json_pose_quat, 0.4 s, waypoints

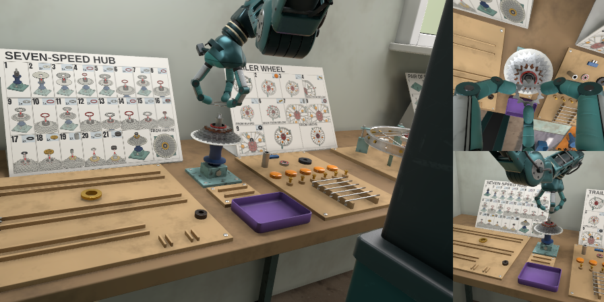R 562 -164 182, 0 0 -100, -29 -96 0, 44, tips 0 -31 137, 26 15 136, -26 15 136. Base. Camera -198 317 367, 79 -53 -32, -52 -84 11
{"arm": {"position": [0.562, -0.164, 0.182], "rotation": [0.002, 0.989, -0.149, 0.002], "gripper": 0.044, "thumb": [0.000, -0.031, 0.137], "index": [0.026, 0.015, 0.136], "middle": [-0.026, 0.015, 0.136]}, "base": [0.000, 0.000, 0.000]}

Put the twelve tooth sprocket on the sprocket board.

{"arm": {"position": [0.562, -0.163, 0.186], "rotation": [0.001, 0.989, -0.149, 0.001], "gripper": 0.029, "thumb": [0.000, -0.027, 0.135], "index": [0.021, 0.011, 0.133], "middle": [-0.021, 0.011, 0.133]}, "base": [0.000, 0.000, -0.001]}
